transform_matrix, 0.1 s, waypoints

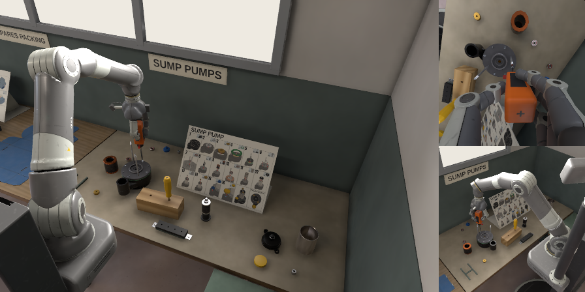R 643 162 244, 3 1 -100, 93 37 3, 35, tips 0 -22 175, 30 15 177, 0 37 178, -30 15 177. Base. Camera -296 -571 1029, 76 28 -59, 37 -93 4
matrix: -0.371 0.928 0.032 0.643 0.929 0.371 0.012 0.162 0.000 0.034 -0.999 0.244; gripper: 0.035; thumb: 0.000 -0.022 0.175; index: 0.030 0.015 0.177; middle: 0.000 0.037 0.178; ring: -0.030 0.015 0.177
base: 0.000 0.000 0.000

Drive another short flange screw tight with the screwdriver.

matrix: -0.371 0.928 0.038 0.643 0.929 0.371 0.018 0.162 0.002 0.042 -0.999 0.238; gripper: 0.021; thumb: 0.000 0.002 0.164; index: 0.030 0.015 0.176; middle: 0.000 -0.003 0.163; ring: -0.030 0.015 0.178
